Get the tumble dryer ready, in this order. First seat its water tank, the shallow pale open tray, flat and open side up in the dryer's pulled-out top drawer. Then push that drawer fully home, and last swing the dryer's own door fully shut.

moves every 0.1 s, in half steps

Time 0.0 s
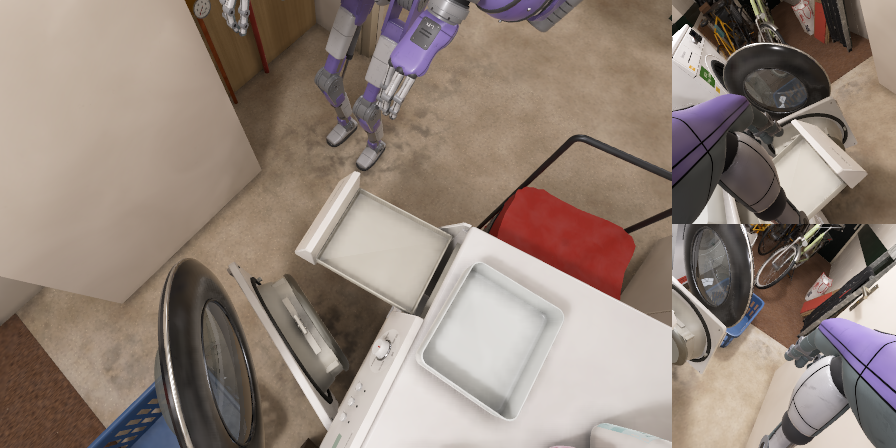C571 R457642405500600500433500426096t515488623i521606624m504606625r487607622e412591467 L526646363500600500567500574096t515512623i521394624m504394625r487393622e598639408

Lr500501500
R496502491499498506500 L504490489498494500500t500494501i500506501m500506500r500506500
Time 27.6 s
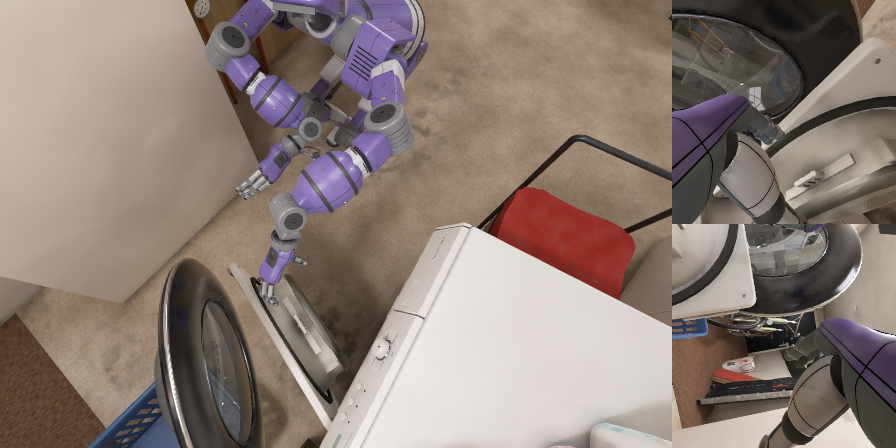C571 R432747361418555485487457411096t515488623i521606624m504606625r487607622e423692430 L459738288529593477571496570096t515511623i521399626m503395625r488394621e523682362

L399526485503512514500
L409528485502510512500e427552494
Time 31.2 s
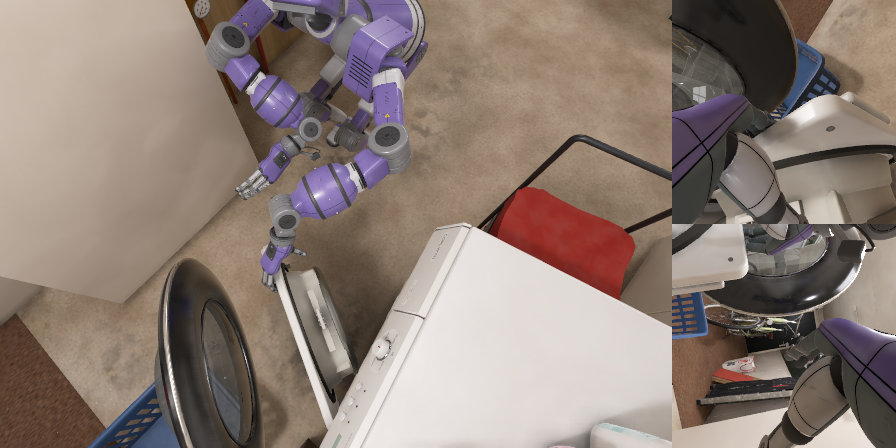C571 R432747361418555485487457411096t515488623i521606624m504606625r487607622e423692430 L461757302536592485573483566096t515511623i521396624m503394625r488392621e527696359

L579496542506498487500r500502501e571498507
L581496539506498487500i499500500
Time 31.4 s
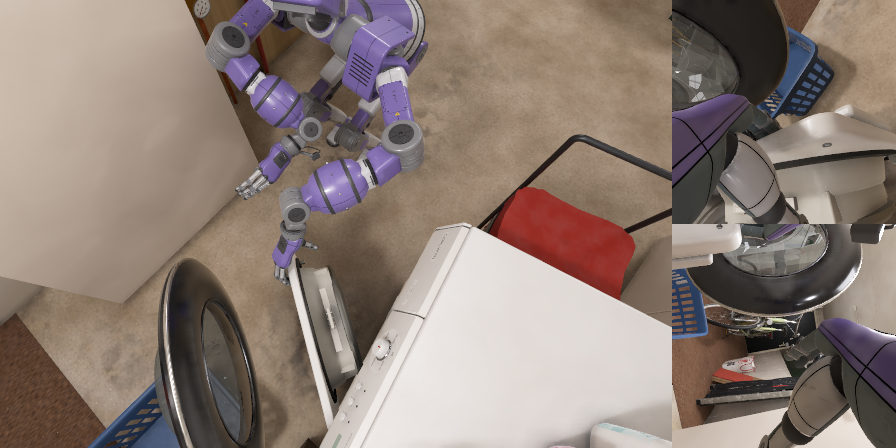C571 R432747361418555485487457411096t515488623i521606624m504606625r487607622e423692430 L469757306540591486572478566096t515511623i522395624m503394625r488393621e535695359

L584496535504496489500
L583496531504496489500r500503501
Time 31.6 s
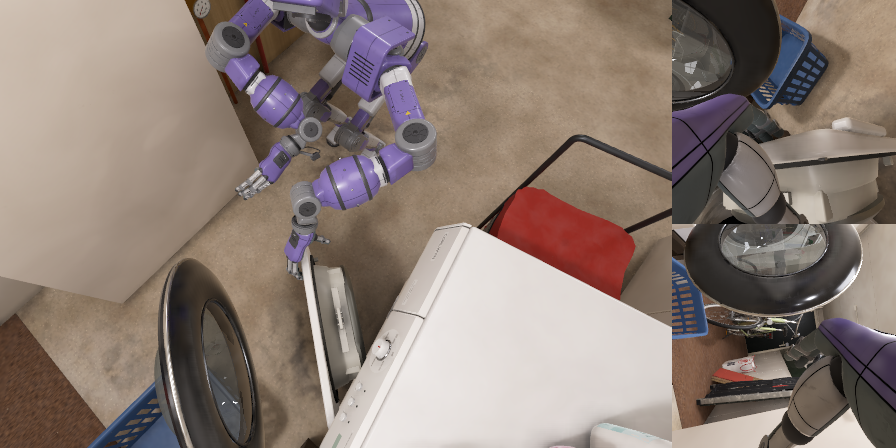C571 R432747361418555485487457411096t515488623i521606624m504606625r487607622e423692430 L478756310543589487571475566096t515511623i521395624m503394625r488393621e542695361

L587496526504496487500
L586498522504496487500
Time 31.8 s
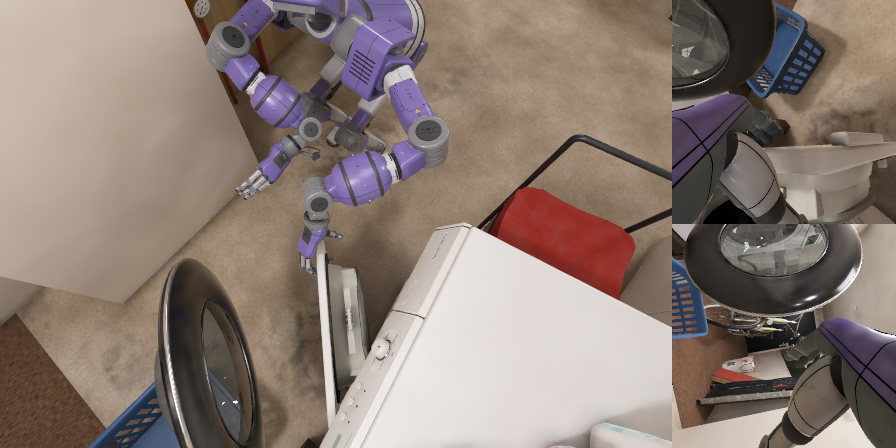C571 R432747361418555485487457411096t515488623i521606624m504606625r487607622e423692430 L487756313547588489569472567096t515511623i521395624m503394625r488394622e549696363

L589500519502496487500
L589502516500494488500
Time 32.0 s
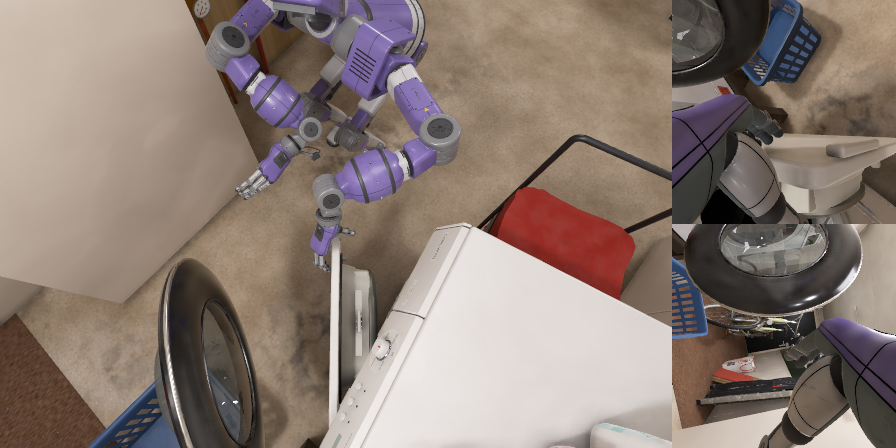C571 R432747361418555485487457411096t515488623i521606624m504606625r487607622e423692430 L496756315551586490567468567096t515511623i521395624m503394625r488394622e556697365

L590504513498494488500
L591506509496494489500r499501500
